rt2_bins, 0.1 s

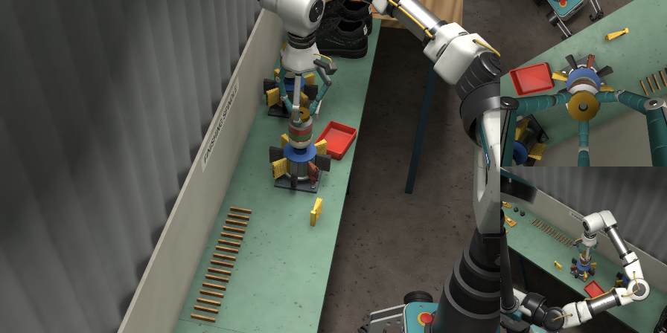R 468 -178 210, 0 0 -100, 92 39 0, 36, tips 0 -25 199, 21 12 199, -21 12 199. Camera 435 956 1195, 10 -69 -71, -99 -10 -4

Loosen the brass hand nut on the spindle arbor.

0 128 128 128 128 128 131 224 128 128 128 128 128 128 128 128 128
